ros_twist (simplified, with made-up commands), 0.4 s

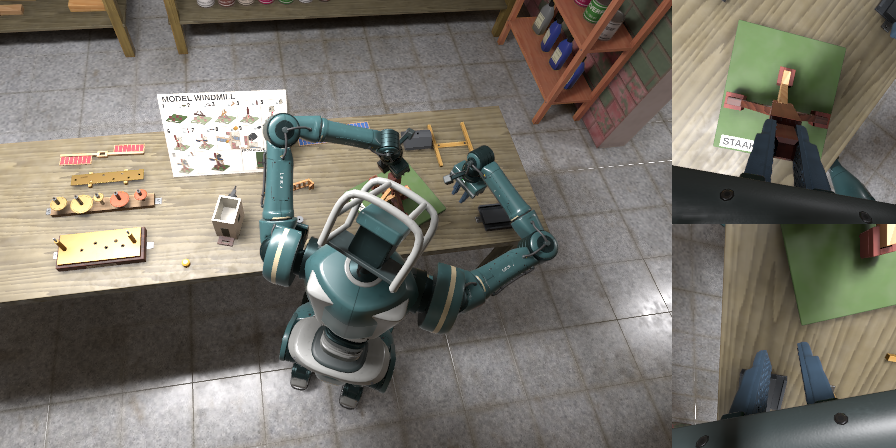R 485 -236 168, 0 0 -100, 65 76 0, 28. L 455 -11 237, 25 -22 -94, -64 -77 1, 17. Base. Camera -432 19 1472, 46 7 -88, 28 -96 7

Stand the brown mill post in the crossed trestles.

right_twist: {linear: {x: 0.000, y: 0.000, z: 0.000}, angular: {x: 0.00, y: 0.00, z: 0.00}}
right_gripper: {position: 0.028}
left_twist: {linear: {x: 0.000, y: -0.001, z: -0.017}, angular: {x: 0.00, y: 0.00, z: 0.00}}
left_gripper: {position: 0.000}
cmd_vel: {linear: {x: 0.000, y: 0.000}, angular: {z: 0.000}}
